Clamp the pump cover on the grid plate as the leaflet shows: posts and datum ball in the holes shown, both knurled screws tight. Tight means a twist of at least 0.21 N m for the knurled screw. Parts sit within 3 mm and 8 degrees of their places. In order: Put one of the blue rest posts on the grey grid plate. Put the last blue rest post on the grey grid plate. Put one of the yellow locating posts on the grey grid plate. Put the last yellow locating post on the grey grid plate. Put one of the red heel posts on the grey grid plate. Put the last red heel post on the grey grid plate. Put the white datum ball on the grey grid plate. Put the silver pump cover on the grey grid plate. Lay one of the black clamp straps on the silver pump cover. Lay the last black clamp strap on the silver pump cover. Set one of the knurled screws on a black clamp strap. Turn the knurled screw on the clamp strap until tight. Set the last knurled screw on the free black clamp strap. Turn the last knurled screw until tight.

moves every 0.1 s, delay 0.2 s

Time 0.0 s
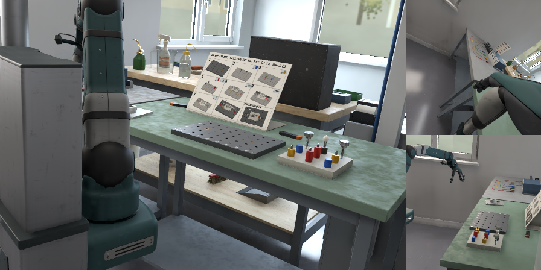C517 R400565595500600500467500595096t515488623i521606624m504606625e443504486

hold
B501500503
B504500510
B509500521
R500500500 B513500532
B518501542
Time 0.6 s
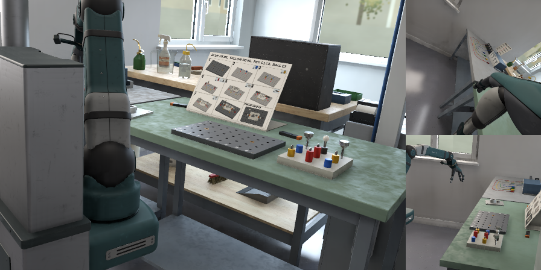C517 R397565595500600500465500594096t515488623i521606624m504606625e443504487

R499500500 B521501552
R499500500 B525501560
B528502567
B531502574
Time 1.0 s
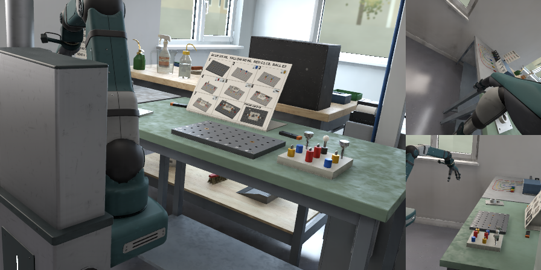C517 R385565593500600500454500589096t515488623i521606624m504606625e442504491

R500500500 B533502579
B535503582
R500500499 B536503585
B536503585
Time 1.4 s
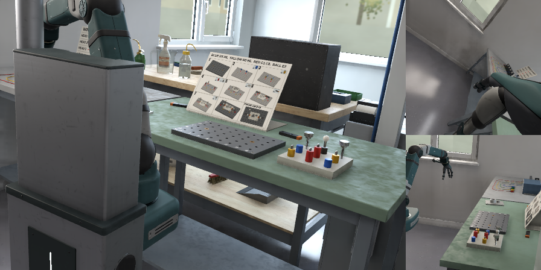C517 R359565585500600500434500575096t515488623i521606624m504606625e440504500

B535503583
B535503583
B533503579
B531502575
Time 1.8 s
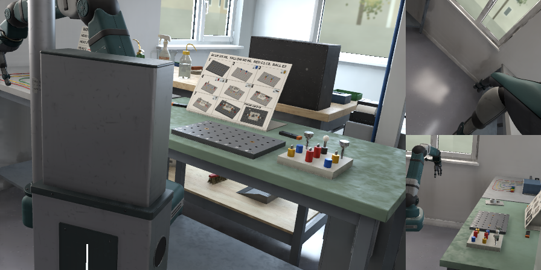C517 R337565571500600500418500557096t515488623i521606624m504606625e435504508

B529502568
B527502562
B523502554
R500500500 B519501544
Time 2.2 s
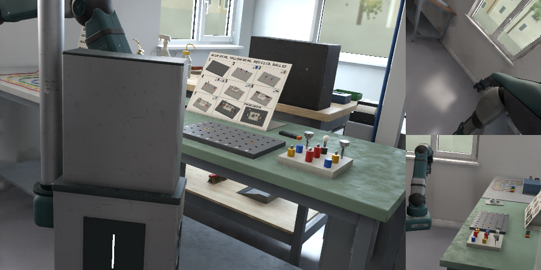C517 R321565556500600499408500540096t515488623i521606624m504606625e430504513

B514501534
B510501525
R500500500 B506501515
R501499501
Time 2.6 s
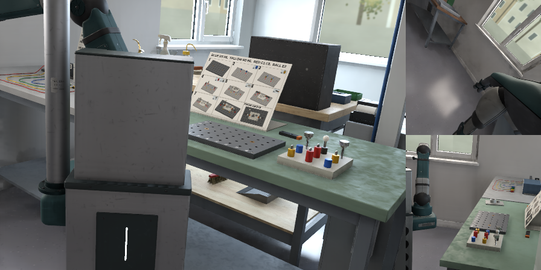C517 R314565547500600499405500530096t515488623i521606624m504606625e427504516

hold
hold
R500500499
hold
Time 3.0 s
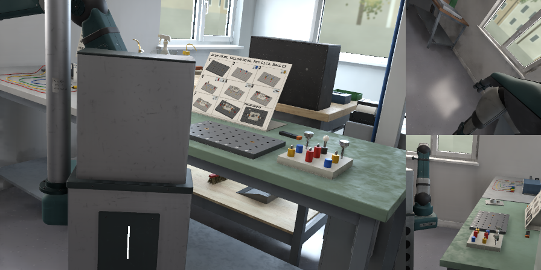C517 R314565546500600500404500529096t515488623i521606624m504606625e427504517

hold
R510500505500502500500t500504501i500496501m500495500
R521501511500504500500t500512501i500488501m500488500
R536501519500506500500t500511501i500487501m500488500
R545502523500508500500t500513500i500488500m500488500
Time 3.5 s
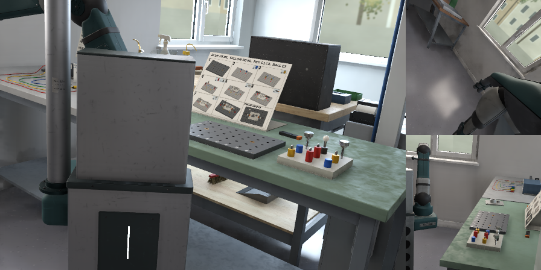C517 R315566547500600500404500530096t515489623i521605625m504605625e428504516

R550502527500509500500t500511500i500489500m500488500
R552502528500510500500t500512500i500489500m500488500
R552503529499511500500t500513500i500489500m500488500
R552503529499511499500t500512500i500489500m500488500
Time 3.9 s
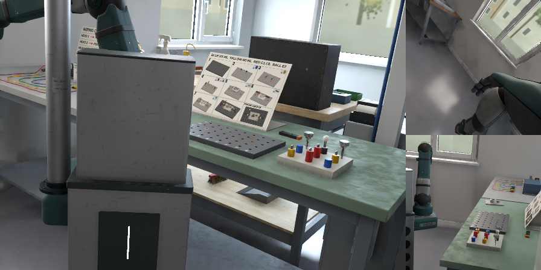C517 R331566555499600499408499539070t515504624i521589626m504590625e440499515

R552502529500511499500t500510500i500488500m500488500
R553502530500512500500t500509500i500494500m500493500
R554503530500513500500t500502500i500494500m500495500
R554503530499513500500t500503500m500497500
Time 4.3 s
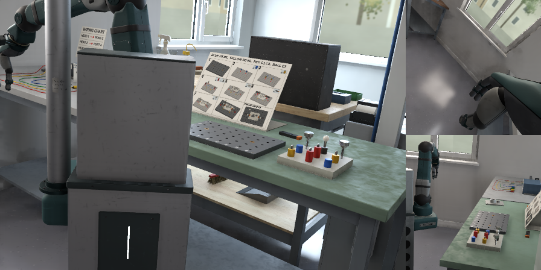C517 R354568568498600498416500554039t515519624i521573626m504573625e456496511

R553503530499514499500t500500499i500498500m500499500
R554503530500514499500t500507499i500495499m500498499
R554503531500515500500t500502500i500498500m500499500
R555502531500515500500t500507499i500495499m500497499
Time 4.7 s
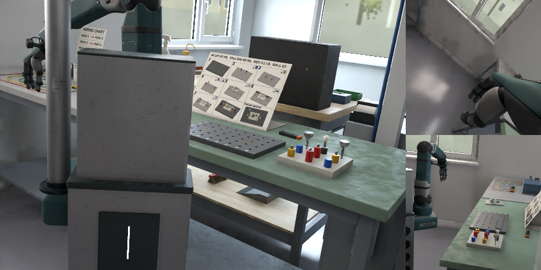C517 R374569580498600498428500570032t515522624i521569626m504570625e464495506

R555502531500515500500t500499500i500502500m500500501
R555503530500515499500
R555503530500516500500t500497501
R556503530500516500500
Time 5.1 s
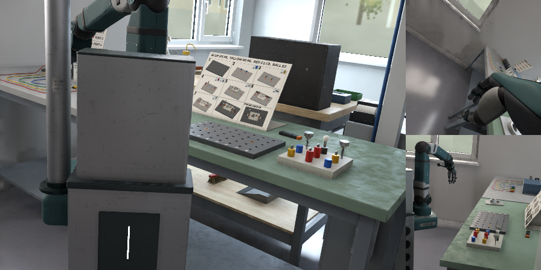C517 R394570591496600498444500583026t515527624i521566625m504568625e467495502

R556502530500516500500
R556502530500516500500
R556503530500516500500
R556503530500516500500
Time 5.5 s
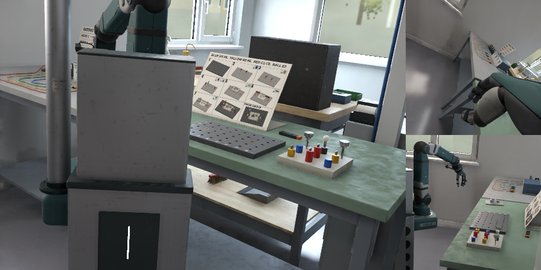C517 R412571601496600498462500592030t515524624i521568625m504569626e467495501

R557502529500515500500
R558502527500515500500
R560503521500515500500
R561503514501515500500
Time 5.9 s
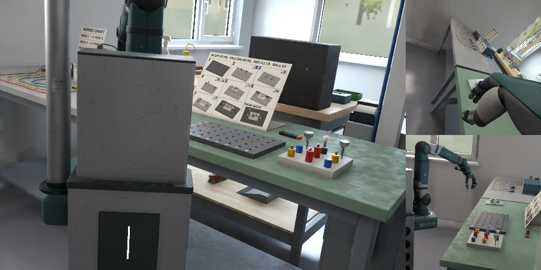C517 R435573615495600499486500599030t515524624i521568625m504569626e464495505

R562503504501515500500
R562503496500515500500
R561503487500515500500
R559503480500515500500
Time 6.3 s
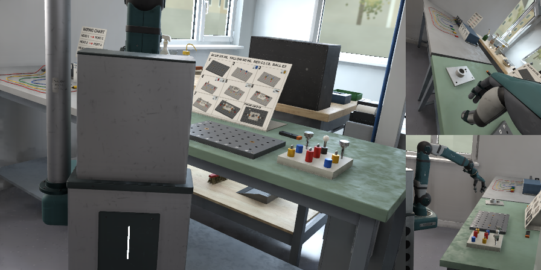C517 R458574619494600501507500600030t515524624i521568625m504569626e464495505

R558503475500516500500
R558503474500516500500
R557503474500516500500
R557503473500516500500
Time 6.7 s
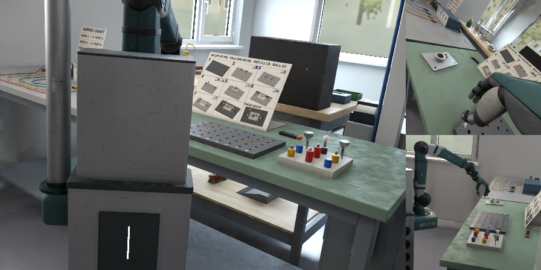C517 R480575612493600502529500596030t515524624i521568625m504569626e463495499

R557503473500517500500
R558503473500517500500
R557503473500517499500
R557503472500517499500
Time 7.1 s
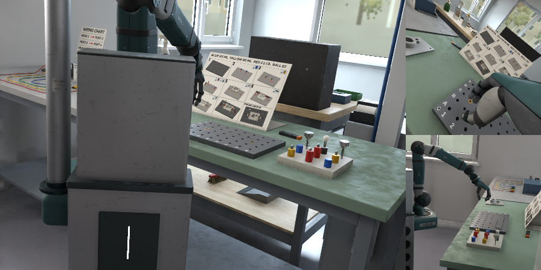C517 R499577604493600504547500588030t515524624i521568625m504569626e461496497

R557503471500517500500
R557503471500517500500
R557503471500516500500
R557503471500515499500
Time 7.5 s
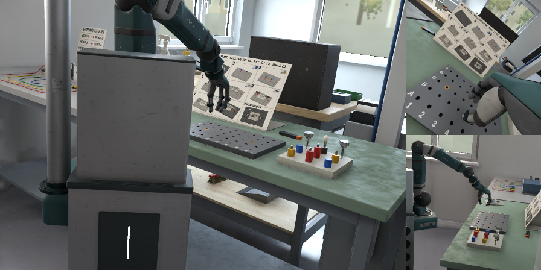C517 R523578593493600506569500573030t515524624i521568625m504569626e460495500

R557503471500515499500
R557503471500515500500
R556502471500514500500
R556503471500513499500
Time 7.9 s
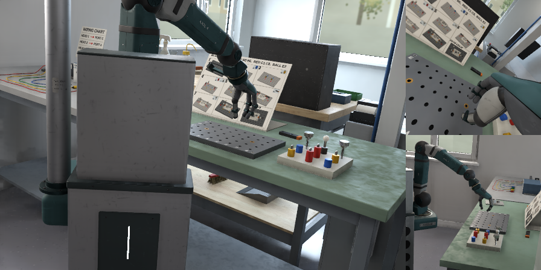C517 R542579584494600508581500558030t515524624i521568625m504569626e463495504

R555503471500513499500
R555504470500513500500
R555506471500512500500
R552508473500510499500
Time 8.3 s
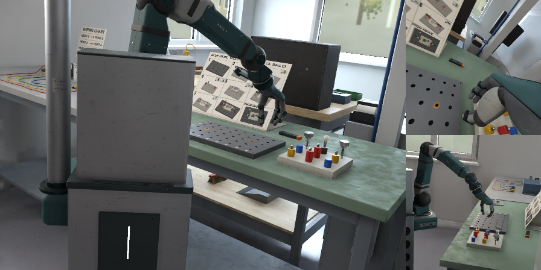C517 R563581575495599509591500542030t515524624i521568625m504569626e472496510

R540510478500508499500
R527512484500505499500m500500499
R514510491
R506507496500501499500
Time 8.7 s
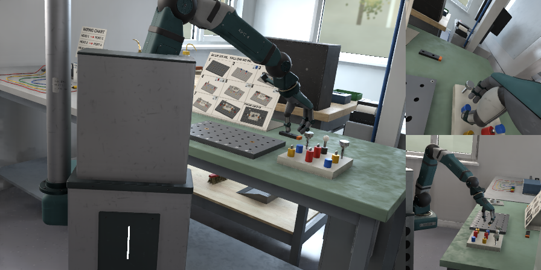C517 R584584565496599510596501528030t515524624i521568625m504569626e486498515

R501504499
R500503499
hold
hold
